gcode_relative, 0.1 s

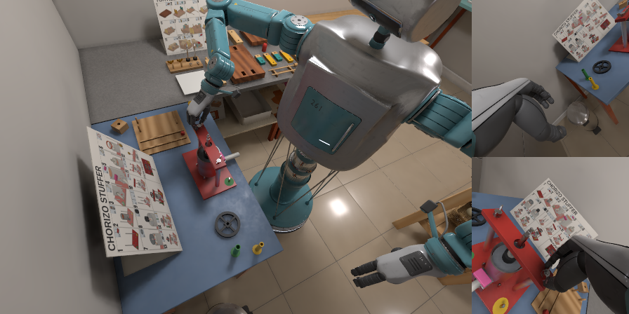R 413 -322 209, 1 1 -100, 100 -8 1, 7, tips 5 30 124, 17 62 126, 7 44 72. L 450 333 301, 0 0 -100, -91 42 0, 52, tips 15 -13 124, 21 -80 125, 4 -80 125. Base. Camera 754 119 840, -45 -33 -83, -70 71 10

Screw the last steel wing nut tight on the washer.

T1 G91 G1 X-0.4 Y-1.0 Z0.0 A-0.1 B-0.1 C3.5 S7.0
T1 M100 (index) 1.2 0.5 0.1
T1 M100 (middle) -1.0 -0.1 1.4
T2 G91 G1 X0.0 Y0.0 Z0.0 A0.0 B0.0 C0.0 S52.1
